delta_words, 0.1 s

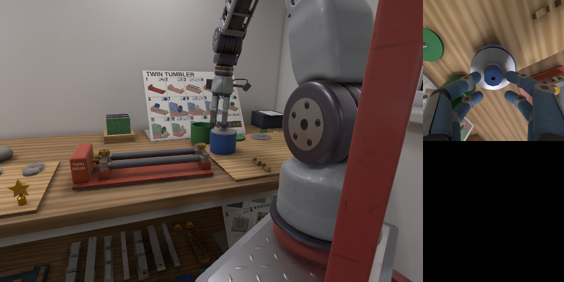R 29 176 831, -7 100 0, -8 0 -100, 39, tips 19 -27 147, 18 27 147, -18 27 146, -18 -26 146. Base. Camera 290, 1 28 96, 100 -3 0

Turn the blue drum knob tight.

R right 0 tipaway 0 close 1t500501500i500499500m500499500r500500500
